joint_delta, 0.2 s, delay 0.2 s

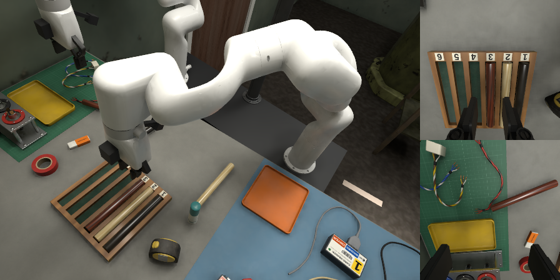R joints 84 -39 -67 113 -35 86 -154, 490 -355 189, 0 0 -100, 0 100 0, 89. L joints 26 31 5 72 -2 77 -148, 603 21 135, 0 -1 -100, -1 100 -1, 31. Camera 805 327 705, -55 -30 -78, -62 77 14

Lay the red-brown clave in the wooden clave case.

R499500501501500500500500 L504461505532501512509500
